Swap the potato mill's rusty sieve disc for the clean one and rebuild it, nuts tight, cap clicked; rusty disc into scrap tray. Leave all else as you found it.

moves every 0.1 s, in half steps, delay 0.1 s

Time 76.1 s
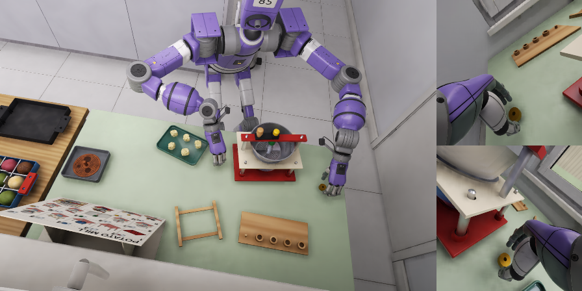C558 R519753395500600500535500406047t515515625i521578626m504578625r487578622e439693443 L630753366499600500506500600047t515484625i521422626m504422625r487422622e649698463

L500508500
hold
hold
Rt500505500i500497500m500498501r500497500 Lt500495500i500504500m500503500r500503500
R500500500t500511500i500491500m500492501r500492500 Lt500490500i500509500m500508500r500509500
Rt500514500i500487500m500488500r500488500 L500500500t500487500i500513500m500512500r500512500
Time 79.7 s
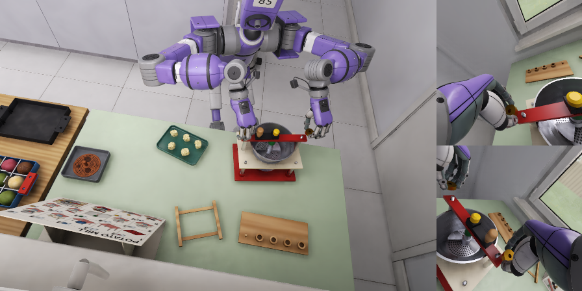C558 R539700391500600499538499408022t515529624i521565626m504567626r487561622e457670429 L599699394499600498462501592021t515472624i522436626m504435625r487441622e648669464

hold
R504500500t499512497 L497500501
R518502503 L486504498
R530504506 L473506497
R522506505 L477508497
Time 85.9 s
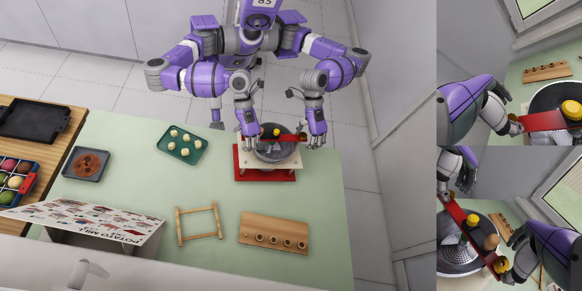C558 R545705387500600499539500408055t510508624i521578625m504578625r487579622e463672426 L597704390499600499461500592055t518492625i521422626m503422625r487422622e646672460

R525500497t510503501 L523502497t493497500
R522500489t507507501 L520502489t495494500
R516500483t504510501 L514500482t497492500
R507500477t501512500 L507500479t500491500
R499500476t498512500 L498500478t503489500
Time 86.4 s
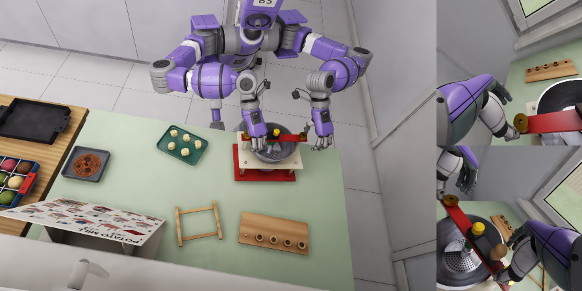C558 R549705385500600500539500408055t521508625i521578625m504578625r487579622e466671424 L602704388499600499462500592055t509492624i521422626m503422625r487422622e647673461

R492500477t495512499 L491500479t505489499
R484500481 L483500482t508489499e485490489
R476500484t491507499 L477500486t510492500
R474500494t489502500 L474500496t511496501
R475500503t488497500 L472500504t511501501
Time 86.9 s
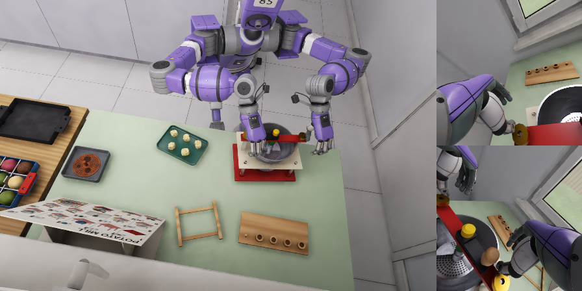C558 R547704381500600500538500408037t522525623i521578625m504578625r487579622e466672424 L600704383499600499462500592038t510476623i521422626m503422625r487422622e644671459

R480502511t489492501e480496511 L475502513t509507502
R484502517t493488501 L482502518t506511502
R493502523t496486501 L491502522t502513502
R501500524t501486501 L499500523t498514501
R509500521t504488501 L510500523t495513501
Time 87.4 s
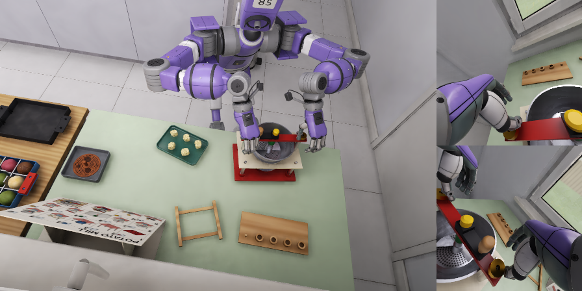C558 R543705384500600500538500408043t507520623i521578625m504578625r487579622e462672426 L595704386499600499462500592041t523478624i521422626m503422625r487422622e643671458

R515498517t506491501 L514500519t493510500
R514498512t508495501 L513500512t491506500
Rt510499501 Lt490502500
Rt509503501 Lt491498500
Rt508505500 Lt493495500
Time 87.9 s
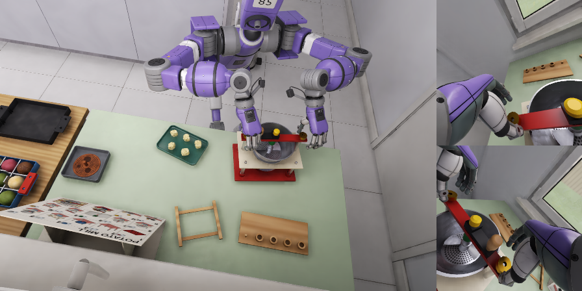C558 R544705387500600500539500408055t512508624i521578625m504578625r487579622e462671426 L597704390499600499461500592055t516493625i521422626m503422625r487422622e646672460

Rt507507500 Lt496493500
R509500499t506508500 L506500500t498492500
R518500499500498500500t504510500 L515500500501498498500t499492499
R524498495500496500500t503511500 L523502497500496500500t500491499
R523498490500496500500t502513499 L523502490500494500500t501490499
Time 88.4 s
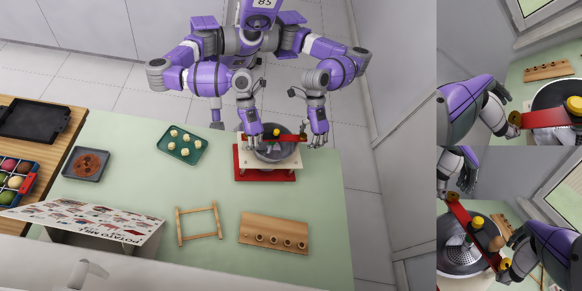C558 R546705388500600500540500408055t517508625i521578625m504578625r487579622e463671426 L599704390499600499461500592053t512490624i521422626m503422625r487422622e646672461

R518500483498496499500t501514499 L519500484500494500500t501489499
R511500479498496499500t499513499 L511500479500494500500t503490500
R503498477500496500500t497511499 L503500477t504490500
R497498477500496500500t494507499 L494500478500496500500t506492500e484492487
R489500480498496499500t493503500 L486500481500494500500t507494500e482490486
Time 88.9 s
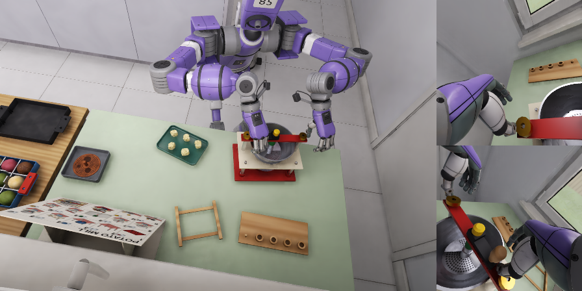C558 R550705383500600500544500410040t521523624i521578625m504578625r487579622e467672424 L603704386499600500456500590043t510480624i521422626m503422625r487422622e645672460

R483500484498496499500t492499500 L479500487500494500500t508497500
R480502492500496500500t492496500 L476502495500494500500t508502501
R479502498500494500500t493493500 L478502502t507505501
R480502507t494491501 L479502509500494500500t505508501
R483500515500496500500t496489501 L481502516t503511501
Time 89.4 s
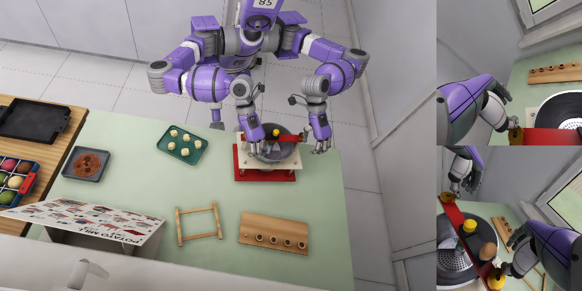C558 R546705381500600499547499412037t514526623i521578625m504578625r487579622e464673425 L599704384499600499453500588036t518473623i521422626m503422625r487422622e642671457

R487500521500494500500t498487501 L486502523500496500500t500513501
R497500523t501487501 L496502524500494500500t497514501
R505500524500496500500t503488501 L507502525501494498500t494514501
R512500522500496500500t505491501 L512502522501496498500t492511501
R518500518501494498500t508495501e507492499 L519502517500496500500t490507500
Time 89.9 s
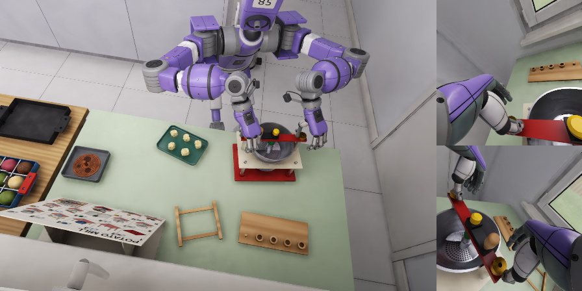C558 R544705386500600499551499414052t508511624i521578625m504578625r487579622e460674427 L597704389499600499448501585053t522490625i521422626m503422625r487422622e643670458

R523498512t509499501 L524500510500496500500t490501500
R524498504500496500500t509503501 L525500502502494501500t491497500
R525500497500496500500t508506500 L522500494502494501500t495494500
R522500489500496500500t506510500 L518502488500496500500t498493500
R516500483500496500500t503512500 L513502484500496500500t501491500
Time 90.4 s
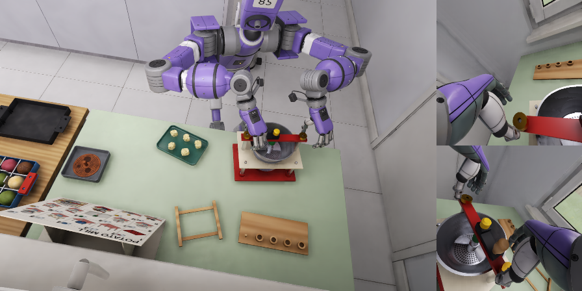C558 R549705388500600500554500416057t518505625i521578625m504578625r487579622e463672426 L602704390499600499444500583054t509492624i521422626m503422625r487422622e645671460

R508500480500496500500t500513500 L504502480500494500500t503492500
R501500477500496500500t497513499 L496500479t505491500
R494500478498496499500t494511499 L489500480500496500500t507491500
R487500479498496499500t492508499 L483500484500494500500t510493500e480492485
R480500485500496500500t491503500 L476500484t511497500e476488484
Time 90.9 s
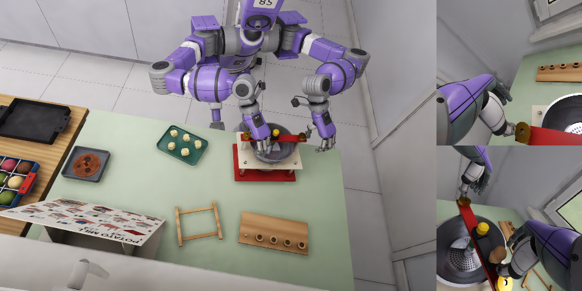C558 R551705383500600500557500418042t522521624i521578625m504578625r487579622e466673424 L603704385499600500441500581043t508481624i521422626m503422625r487422622e643671458

R477500493500494500500t490499500 L470500479498498499500t511501500
R480502502t492495500 L468502489t508506501
R481502509500496500500t494491501 L468502509t502506501
R477502514500496500500t496488501 L474500526t497504501
R472500516t500487501 L484498534t496501500i500502499m501501500r500501500
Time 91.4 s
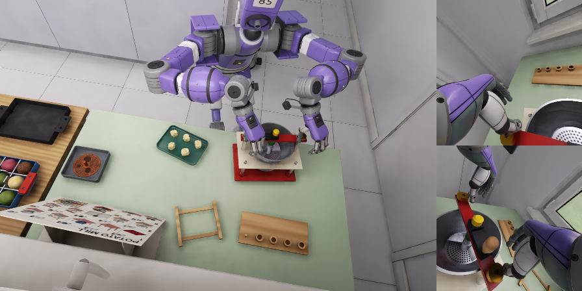C558 R545705383500600500560499420038t509524623i521578625m504578625r487579622e460674427 L595704385499600499440500580045t518483624i521422626m503422625r487422622e637669454

R477502519t503487501 L496498542m501502500r500505500
R490500513t504498501r500499500 L505500545t499494499i500504499
R502500520t504505500i500495500m500496500r500495500 L507502535502502501500t499498500i500502500m500503500r500502500
R511500537t503507500m500495500r500494500 Lt500497500m500501500r500504500
R512500535500502500500t501510500i500490500m500490500r500490500 Lt500492499i500504500m500503499r500504500
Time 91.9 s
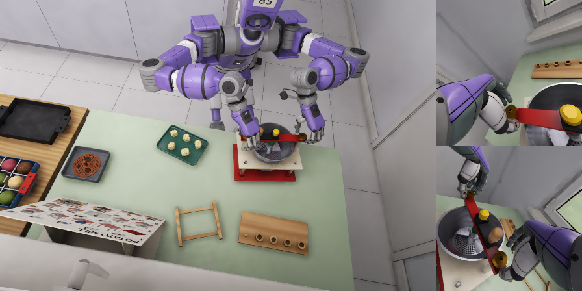C558 R542705388501600500561499420043t514517624i521575625m504575625r487576622e457675429 L595704394499600499440500580039t515480624i521426625m504425625r487426622e642670457

R506500518t500511500i500488500m500489500r500488500 Lt500496500i500504500m500505500r500506500
Rt500511500i500489500m500489500r500490500 L500500500500498500500t499493500i500509500m500510500r500506500
R500500500502498501500t500506500i500494500m500495500 Lt499492501i500510501m500511501r500506500
R500500500502526501500t501501500i500499500m501500500r500495500 L498500499500528500500t500497500i500501500m500500499r500503500
R501502498500570500500t501509497i500495498m501498499e537470485 L498502499500572500500t501491497i499504498m500499499e544512540
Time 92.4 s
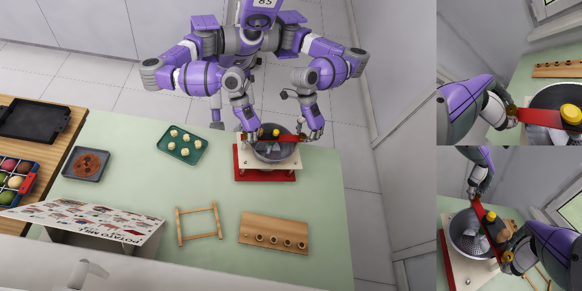C558 R543705392500600500558500419023t515526625i521564626m504564626r487562622e457674429 L595704394499600499442500581023t515473625i521433626m504435626r487435622e642670457

R501502498499600502500t502517495i499491497m500495498 L499502502500600500500t502485495i499507497m500500498
R501500498499610502500t503520494i499489496m500493497 L501500503500610500500i499508498m500503499
R499500497500610500500e589462474 L502500501499610502500t500486495i500510497
R499500497500612500500t506518494e591438488 L502500501499610502500t500487496
R498498499499584502500t509519495e574438500 L500498500499582502500t500484496i500512497m500506499r500502500
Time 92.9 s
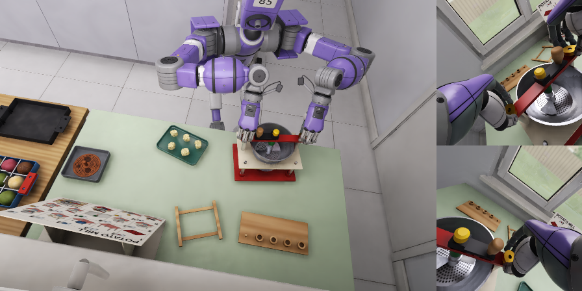C558 R544705391501600500471501404021t510528624i522563625m504565625r487559622e473666423 L595705394500600501530499595021t516469623i521433625m504433625r487435622e653676467

R498498499497540501500t511518495 L501498498499538502500
Rt513518495 L498498499499510502500t500484495r500502500
Lt499489497i499508498m500504499
Rt513518495 Lt499490497i500507498m500503499
Rt505509498i499495499m500497499 Lt500495498i500503499m500502499
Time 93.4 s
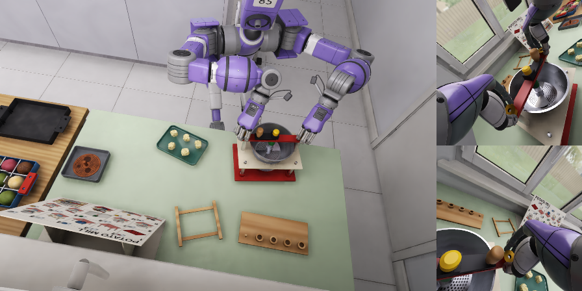C558 R544705391500600499446499416020t516529624i522562625m504565625r487559622e482658423 L595704394499600500554500584021t516470624i521434625m504434625r487438622e654679468

Rt493499500i500501500m501500500 Lt500499500i501500500m501500500
R499486502502498501500t493498500m500501500r500501500 L500500500t500501500i500499500m500499500r500498500
R499466502t494498500i500502500m500502500r500502500 Lt500501500i500498500m500498500r500497500
R490442503500496500500t497498499i500502500m500502500r500503500 Lt500501500i499498500m500497500r500497500
R477426503500494500500t501496500i500506500m500505500r500508500 L500500500500498500500t500502500i500497500m500496500r500496500
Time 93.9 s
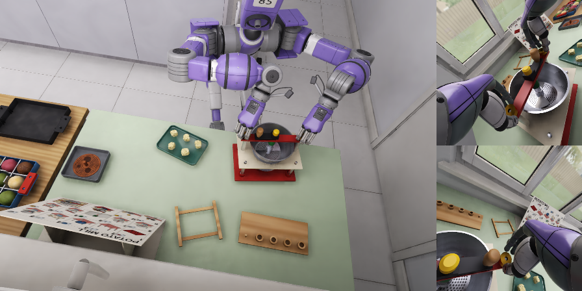C558 R543700391500600500447500415025t509526624i522564625m504567625r487560622e482657423 L595704394499600500554500584026t516473624i521432625m504432625r487436622e654679468

R452434506500486500500t503491500i500511500m500510500r500514500e447476528 L500500500501472498500t500506500i500496500m500496500r500491500
R424454506500476500500t504492501i499511500m500509500e414492536 L500500500501430498500
R406470507500472500500t504494500r500510500e394510541 L498500499500400500500t499504500r500496500
R404476506500470500500t503498500e397522544 L497500497500392500500
R431484504500478500500e426518537 L502500496500390500500
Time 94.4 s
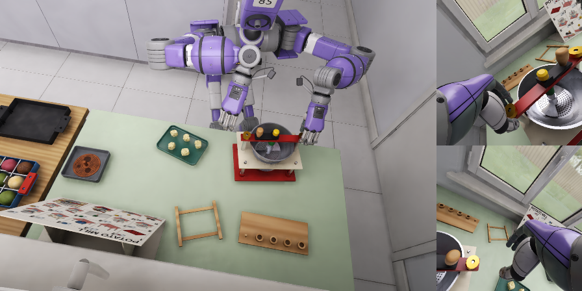C558 R526687393500600499463499407046t514516624i521577625m504577625r487576622e466654431 L595704394499600500504500600036t515478624i521428625m504427625r487427622e653675467

R467492502e466510519 L501500498499388497500t500499500r500502500
L503498499499418497500t500494500i500506500m500506500r500507500
R502500501502500501500 L503500499501462498500t500488500i500511500m500512500r500511500
R502500501 L502500501500488500500t500497500i500501500m500501500r500504500
Lt501492498i499503499m500500499r500502499
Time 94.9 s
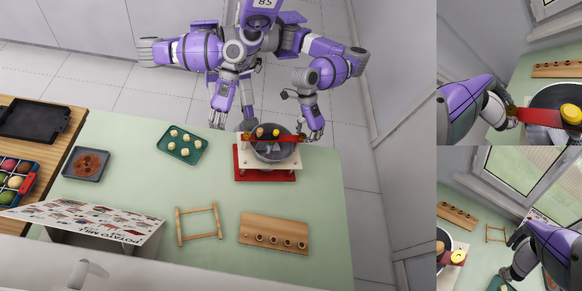C558 R519685393500600500470500405047t515516624i521577625m504577625r487578622e456656436 L595704394499600499440500580023t515473625i521434626m504435625r487436622e642669458

L500500500501528498500t501485495i499507497m500500498
L498502499501572498500t502482494i499509497m500504498
L500500500500600500500t501482495i500511497m500504499e557526550
L500500500499612502500r500502500
L499500502499612502500t501484495i500512497
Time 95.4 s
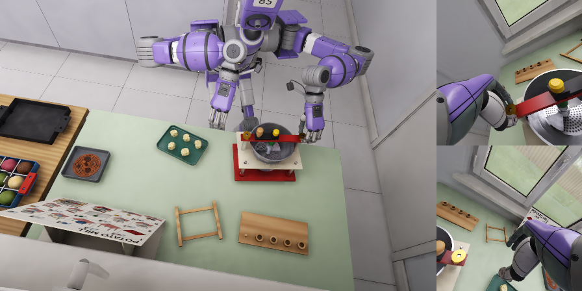C558 R519685393500600500470500405047t515516624i521577625m504577625r487578622e456656436 L595704394500600500498500600021t515470624i521433625m504435624r487436621e651674466

L499500502499614502500
L498500499499586502500
L496498500499538502500
L496498500500510500500t497484495
Le501492503
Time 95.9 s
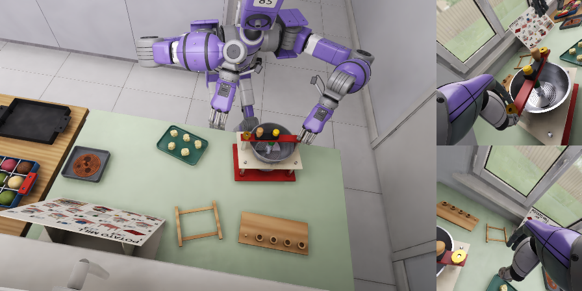C558 R519685393500600500470500405047t515516624i521577625m504577625r487578622e456656436 L595704394499600500554500584021t518470624i521433625m503435624r487438621e654680468

hold
L500500500t497484495i500509498m501505499
L500500500t497485495
Lt499493498i500504499m500502499
L500500500500498500500t501500500i499500500m500500499
L500500500500472500500t500501500i499499500m500499500r500499500
